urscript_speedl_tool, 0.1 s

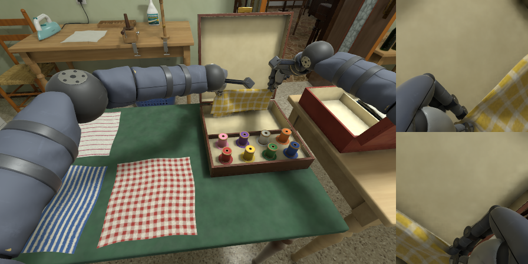R 288 374 620, -2 99 17, -10 -17 98, 0, tips 16 38 125, 24 49 125, 8 48 126, -10 43 56, -22 42 51. L 87 388 609, 7 93 35, -20 36 -91, 0, tips 16 -39 125, 19 -51 126, 6 -45 63, -10 -43 56, -22 -42 51. Base. Head 2 45. Camera 1320, 0 71 71, 100 0 0

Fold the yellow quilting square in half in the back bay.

speedl(in_tool([0.002, -0.047, 0.019, 0.00, 0.00, 0.00]), a=5) # right
rq_move(255) # right
set_thumb([0.000, 0.000, 0.000]) # right
set_index([0.000, 0.000, 0.000]) # right
set_middle([0.000, 0.000, 0.000]) # right
set_ring([0.000, 0.000, 0.000]) # right
set_little([0.000, 0.000, 0.000]) # right
speedl(in_tool([0.014, 0.050, 0.014, -0.13, -0.02, 0.01]), a=5) # left
rq_move(255) # left
set_thumb([0.000, 0.000, 0.000]) # left
set_index([0.000, 0.000, 0.000]) # left
set_middle([0.000, 0.000, 0.000]) # left
set_ring([0.000, 0.000, 0.000]) # left
set_little([0.000, 0.000, 0.000]) # left
set_base([0.000, 0.000, 0.00])
set_head([0.00, 0.00])
